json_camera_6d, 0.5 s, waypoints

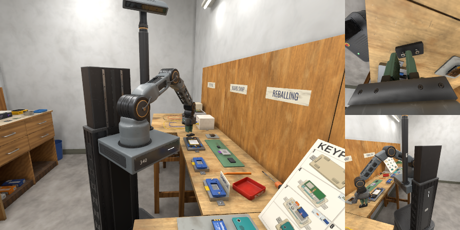R 125 116 1255, -1 97 23, 86 -11 50, 17. Base. Camera 434, 1 -98 -22
{"arm": {"position": [0.125, 0.116, 1.255], "rotation": [-0.515, -0.203, 0.833, 0.857, -0.111, 0.504], "gripper": 0.017}, "base": [0.000, 0.000, 0.000]}

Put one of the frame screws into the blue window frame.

{"arm": {"position": [0.127, 0.135, 1.256], "rotation": [-0.828, -0.132, 0.545, 0.561, -0.186, 0.807], "gripper": 0.017}, "base": [0.000, 0.000, 0.000]}
